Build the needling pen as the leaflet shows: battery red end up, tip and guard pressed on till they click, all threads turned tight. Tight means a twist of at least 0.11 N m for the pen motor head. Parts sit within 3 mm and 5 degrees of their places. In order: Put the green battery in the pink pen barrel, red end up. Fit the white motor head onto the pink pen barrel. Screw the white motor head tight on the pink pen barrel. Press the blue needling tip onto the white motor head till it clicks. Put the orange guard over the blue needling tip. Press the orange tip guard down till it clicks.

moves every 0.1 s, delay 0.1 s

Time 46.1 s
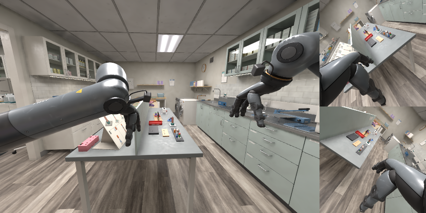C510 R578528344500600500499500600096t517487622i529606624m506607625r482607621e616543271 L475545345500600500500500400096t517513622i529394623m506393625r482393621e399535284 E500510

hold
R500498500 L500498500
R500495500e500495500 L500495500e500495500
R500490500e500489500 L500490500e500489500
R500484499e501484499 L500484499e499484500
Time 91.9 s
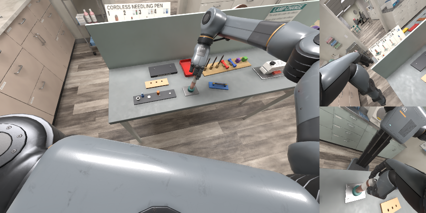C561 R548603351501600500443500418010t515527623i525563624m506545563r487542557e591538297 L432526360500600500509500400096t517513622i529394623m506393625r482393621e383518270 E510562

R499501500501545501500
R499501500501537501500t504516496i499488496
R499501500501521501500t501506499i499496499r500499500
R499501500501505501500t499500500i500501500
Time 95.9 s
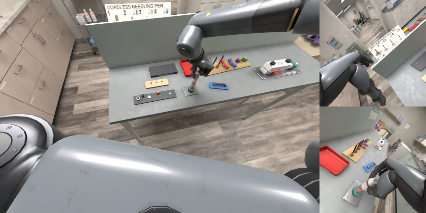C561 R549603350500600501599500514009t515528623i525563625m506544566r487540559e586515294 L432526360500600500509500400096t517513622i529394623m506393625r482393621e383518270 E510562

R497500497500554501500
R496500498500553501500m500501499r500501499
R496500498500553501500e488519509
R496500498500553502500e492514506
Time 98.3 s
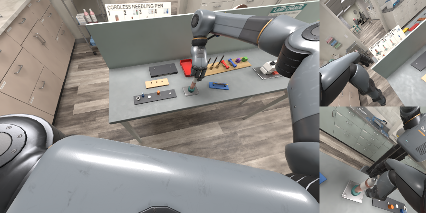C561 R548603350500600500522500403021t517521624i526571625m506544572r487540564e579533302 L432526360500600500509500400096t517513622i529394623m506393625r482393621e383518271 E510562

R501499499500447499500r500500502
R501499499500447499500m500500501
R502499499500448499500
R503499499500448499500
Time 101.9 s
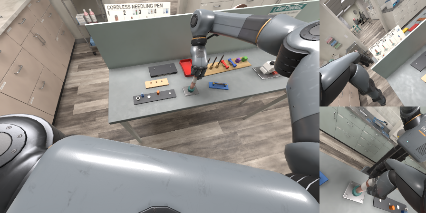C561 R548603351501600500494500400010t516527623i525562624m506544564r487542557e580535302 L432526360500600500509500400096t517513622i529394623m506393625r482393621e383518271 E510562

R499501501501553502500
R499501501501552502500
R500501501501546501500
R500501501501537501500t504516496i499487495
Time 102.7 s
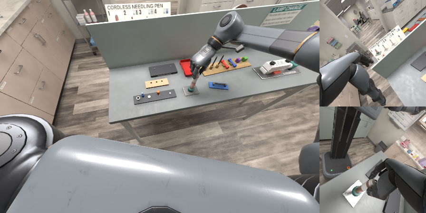C561 R548603352500600500415500447014t515524623i525563624m506545563r486543556e600537291 L432525360500600500509500400096t517513622i529394623m506393625r482393621e383518271 E510562

R499501500500461500500t500499500i500503500
R499500499500452499500t500497500i501506500m500499502r500499502
R499499498500447499500t501496500m500499505r500499505
R499498498500446499500t501498500i500504500m500500506r500499505
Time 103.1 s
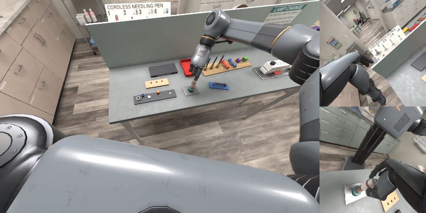C561 R547604351500600500466500406019t516521623i525569624m506544565r487542558e587538299 L432526360500600500509500400096t517513622i529394623m506393625r482393621e383518271 E510562

R500499498500447499500t501500500m500500506r500499505e472486510
R502499499500447499500i500501500m500500506r500499505
R502499499500447499500m500499505r500499505
R502499499500447499500t500501500m500500503
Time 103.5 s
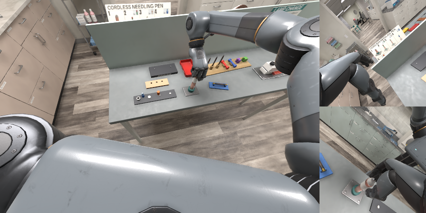C561 R548604350500600500543501410020t516521623i526570624m506544573r487541565e578532302 L432526360500600500509500400096t517513622i529394623m506393625r482393621e383518271 E510562

R501499499500447499500
R502499499500448499500
R502499500500448499500
R502499500499448499500e512475487
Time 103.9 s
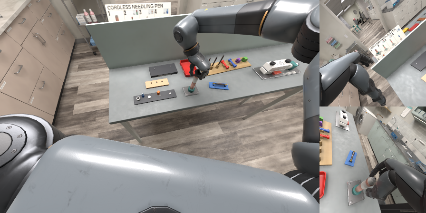C561 R549604350500600501595500468019t516521623i526571624m506544574r487541566e580522299 L432526360500600500509500400096t517513622i529394623m506393625r482393621e383518271 E510562

R502499500499448499500
R502499501500448499500
R502499501500448499500
R501500501500448499500
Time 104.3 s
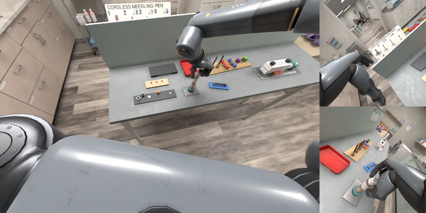C561 R549603350500600500589499545019t516521623i526571624m506544574r487541566e589513291 L432526360500600500509500400096t517513622i529394623m506393625r482393621e383518271 E510562

R501500501499448500500
R501500501499449500500t500502500i500499500e532494471
R502500501500455500500t500505500i499497500
R501500501500465500500
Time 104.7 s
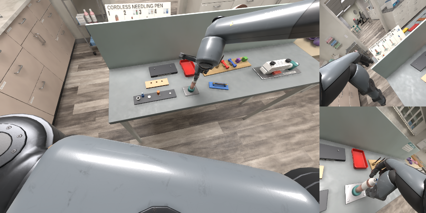C561 R549603351500600500535500594017t517523623i526569624m506544574r487541566e602510280 L432526360500600500509500400096t517513622i529394623m506393625r482393621e383518271 E510562

R501500501500480500500t500504500i499497500
Rt500504500i499497500
Ri499497500
Rt500498500i500499500
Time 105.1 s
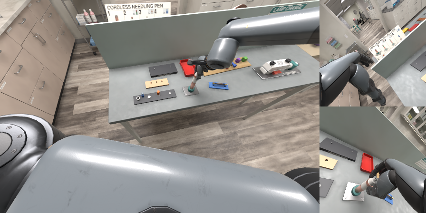C561 R549603351500600500517499599012t516527624i525566625m506544574r487541566e606511277 L432526360500600500509500400096t517513622i529394623m506393625r482393621e383518271 E510562

R501500500500502500500t501506498i499494498r500500499
R501500500500507500500t502515496i499487496m500500497r500500497
R500500500500516500500t502518495i499485495
R499500499500532501500t501510498i499492498m500500497r500500497
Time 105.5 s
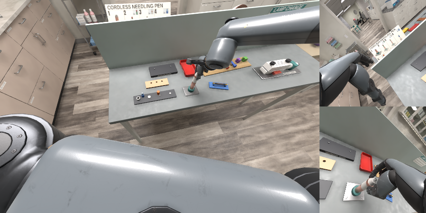C561 R549603351500600500529500596010t516528623i525565624m506544572r487541564e604511279 L432526360500600500509500400096t517513622i529394623m506393625r482393621e383518271 E510562

R499500499500546501500t502507499i499494499m500500497r500500497e470498527
R499500499500551500500t503508498i499493498m500500497
R499500498500552500500t503511498i499490497m500500497r500500497
R499500498500553500500t503513497i499488496m500500497
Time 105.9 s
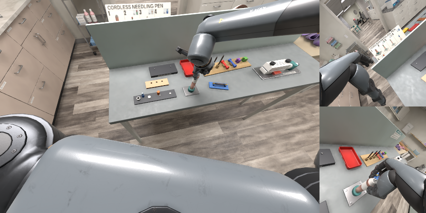C561 R550604350500600500585500552010t516528623i525565624m506544569r487541561e591513290 L432526360500600500509500400096t517513622i529394623m506393625r482393621e384518271 E510562

R498500498500553500500t503515496i499486495m500500497r500501497
R498501498500552500500t504516495i499484494m500500497
R498501498500552501500t504518494i499482493m500500497r500501498e479520516
R498500498501552501500m500501498r500501498
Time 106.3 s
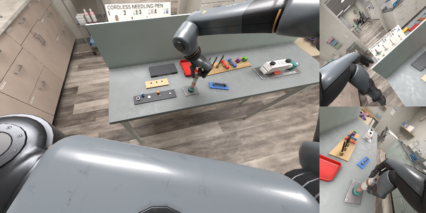C561 R549604350500600500597500476009t516529623i525565624m506544565r487542558e580521298 L432526360500600500509500400096t517513622i529394623m506393625r482393621e383518270 E510562

R498500498500551500500
R498501498500547501500r500501499
R498501498500543501500
R498500498500537501500
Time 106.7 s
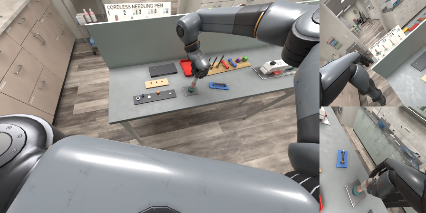C561 R548604350500600500557500418010t517528623i525564624m506545564r486543556e577530302 L432526360500600500509500400096t517513622i529394623m506393625r482393621e383518270 E510562

R498500499500533500500
R498501499501531500500
R499501498501530501500
R499500499501530501500
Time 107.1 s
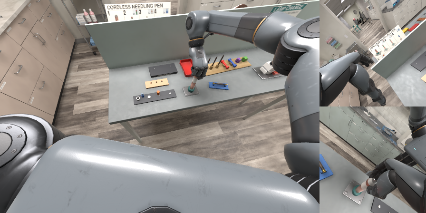C561 R548604351501600500512500401010t517527623i525564624m506545564r486543556e579535302 L432526360500600500509500400096t517513622i529394623m506393625r482393621e383518270 E510562

R499501499500530501500i499485495
R498501499501530501500
R498501499501530500500e518501492
R498501499501531500500
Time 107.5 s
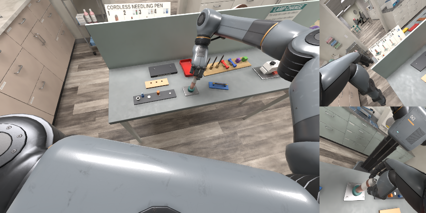C561 R548603351501600500467500405010t514527623i525563624m506545564r486543556e585538300 L432526360500600500509500400096t517513622i529394623m506393625r482393621e383518270 E510562

R499501500501530501500
R499501500501522501500
R499501500501514501500t509520494
R499500500501511501500
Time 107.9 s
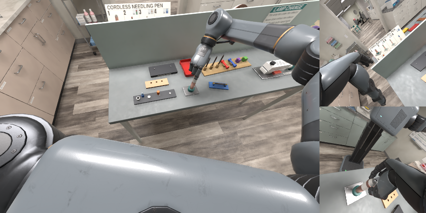C561 R548603351500600500438500422009t511528622i525562623m506545564r486543556e592538296 L432525360500600500509500400096t517513622i529394623m506393625r482393621e383518271 E510562

R499500500500496499500
hold
hold
hold
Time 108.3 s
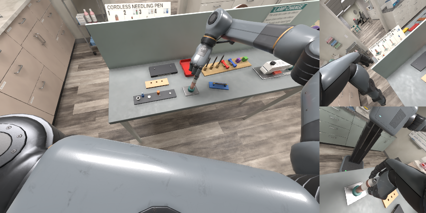C561 R548603351501600499441500420010t513528623i525563624m506545564r486543556e592538297 L432526360500600500509500400096t517513622i529394623m506393625r482393621e383518271 E510562

Rt510520494
R500500499500500500500
hold
hold
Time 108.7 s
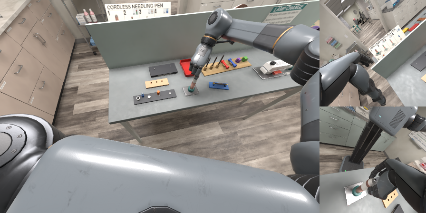C561 R548603351501600498441499420010t513528623i525563624m506545564r486543556e591538297 L432526360500600500509500400096t517513622i529394623m506393625r482393621e383518271 E510562

hold
R500500499501499500500t507513497i499490497
Rt502503499i500498499
R500497499502497500500t500499500i500501500
R500493499502494501500t500499500i500501500
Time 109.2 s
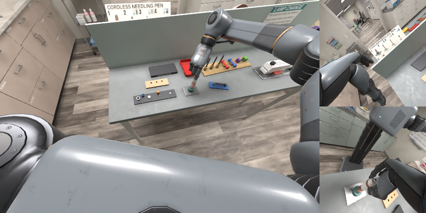C561 R548603351501600499442500418012t513526623i525564624m506545564r486543556e591538297 L432526360500600500509500400096t517513622i529394623m506393625r482393621e383518271 E510562

R500487499501489501500t500499500i500502500
R500482499501484500500t500498500i500502500
R500475499502477500500t501495500i500505500m500499503r500499502
R499469499503471500500t502496501i500505501m500499506r500499505
